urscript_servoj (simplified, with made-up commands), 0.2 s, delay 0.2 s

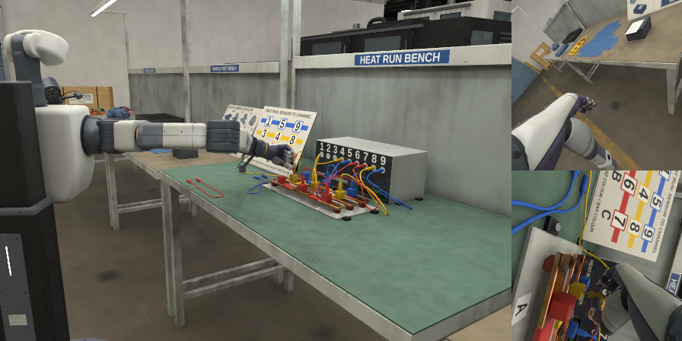R joints 83 107 -97 99 16 -59 24, 335 -816 904, -30 -83 -47, 93 -36 5, 0, tips 18 36 106, 19 57 108, 6 45 63, -10 43 57, -22 41 52. L joints 88 36 -65 105 60 -97 60, 582 128 1003, 0 0 -100, -100 0 0, 96, tips 15 12 123, 21 -106 124, 4 -106 125, -13 -107 122, -28 -104 102. Torso joints 570. Base. Camera -1149 -610 1252, 97 -3 -23, -3 -100 0
right: servoj([1.4504, 1.8716, -1.6868, 1.7208, 0.2790, -1.0256, 0.4112])
right: rq_move(254)
right: set_thumb([0.018, 0.036, 0.106])
right: set_index([0.019, 0.057, 0.108])
right: set_middle([0.006, 0.045, 0.063])
right: set_ring([-0.010, 0.043, 0.057])
right: set_little([-0.022, 0.041, 0.052])
left: servoj([1.5350, 0.6273, -1.1328, 1.8284, 1.0491, -1.6960, 1.0462])
left: rq_move(0)
left: set_thumb([0.015, 0.012, 0.123])
left: set_index([0.021, -0.106, 0.124])
left: set_middle([0.004, -0.106, 0.125])
left: set_ring([-0.013, -0.107, 0.122])
left: set_little([-0.028, -0.104, 0.102])
set_torso([0.570])
set_base([0.000, 0.000, 0.0000])

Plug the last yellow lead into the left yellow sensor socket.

right: servoj([1.4458, 1.8693, -1.6995, 1.7145, 0.2702, -1.0179, 0.4271])
right: rq_move(255)
right: set_thumb([0.021, 0.057, 0.093])
right: set_index([0.022, 0.038, 0.095])
right: set_middle([0.006, 0.045, 0.064])
right: set_ring([-0.010, 0.043, 0.056])
right: set_little([-0.021, 0.041, 0.052])
left: servoj([1.5359, 0.6248, -1.1335, 1.8267, 1.0486, -1.6970, 1.0466])
set_base([0.000, 0.000, 0.0002])
